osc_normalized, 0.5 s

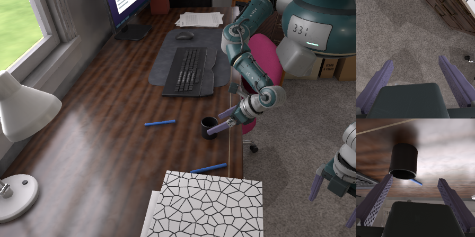R 363 -118 859, 26 -66 -70, 93 36 1, 80. L 397 295 879, 0 0 -100, 0 -100 0, 80. Camera 872 387 1486, -44 -63 -64, -78 62 -7

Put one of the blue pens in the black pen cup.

[0.165, 0.323, -0.019, -0.027, -0.022, 0.569, 0.11, 0.000, 0.000, 0.000, 0.000, 0.000, 0.000, -1.00]
